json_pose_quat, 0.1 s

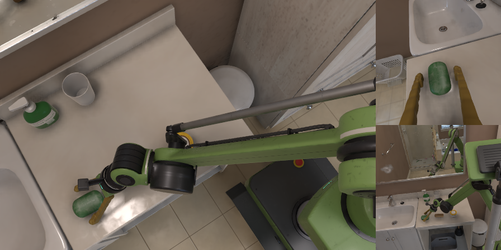R 483 679 27, 5 64 -76, 100 -7 0, 82. Camera 300 467 1025, 22 -14 -97, -54 -84 0
{"arm": {"position": [0.483, 0.679, 0.027], "rotation": [0.233, -0.686, -0.641, -0.251], "gripper": 0.082}}

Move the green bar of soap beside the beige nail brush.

{"arm": {"position": [0.482, 0.669, 0.055], "rotation": [0.233, -0.686, -0.641, -0.252], "gripper": 0.096}}
